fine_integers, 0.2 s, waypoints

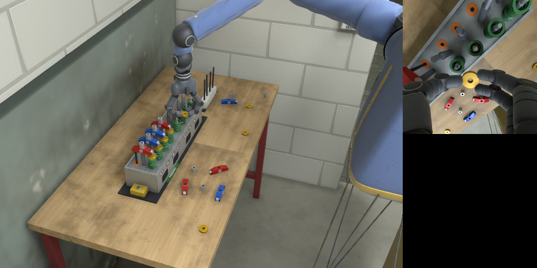R 843 -190 175, -1 1 -100, -72 -70 0, 23, tips 0 -24 158, 15 22 160, -15 20 160. Base. Camera 250 1156 1162, 29 -75 -60, -93 -36 0
84288,-19004,17488,-28920,12219,200,2288,0,-2426,15811,1517,2182,16006,-1517,2043,15999,0,0,0

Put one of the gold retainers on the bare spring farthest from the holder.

87136,-17935,17092,-28808,12350,175,855,0,-1846,15591,1517,1591,15784,-1517,1551,15788,3,6,7
